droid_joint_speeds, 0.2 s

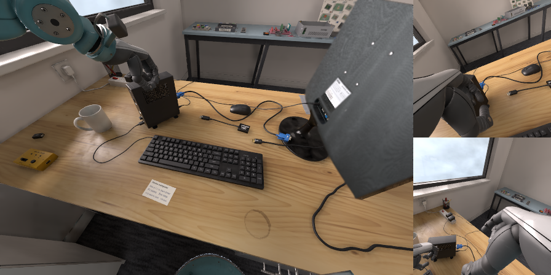R joints 145 10 -48 39 75 -103 45, 588 -93 561, 0 47 -88, 100 0 0, 49, tips 15 3 124, 16 91 125, 6 44 74. L joints 144 38 -118 101 99 -45 61, 608 99 235, -5 -34 -94, -99 16 0, 2, tips 18 -35 106, 18 -60 107, 6 -44 74. Torso joints 145. Base. Camera 222 -9 442, 65 -7 -76, -10 -99 0

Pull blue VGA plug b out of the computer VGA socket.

[-0.01, 0.03, 0.01, 0.04, 0.01, -0.01, 0.01, 0.48, 0.000, 0.000, 0.000, 0.000, 0.000, 0.000, 0.000, 0.000, 0.000, 0.01, -0.01, 0.00, 0.00, -0.01, 0.00, 0.02, 0.98, 0.000, 0.000, 0.000, 0.000, 0.000, 0.000, 0.000, 0.000, 0.000, 0.000, 0.118, 0.269, 0.27]
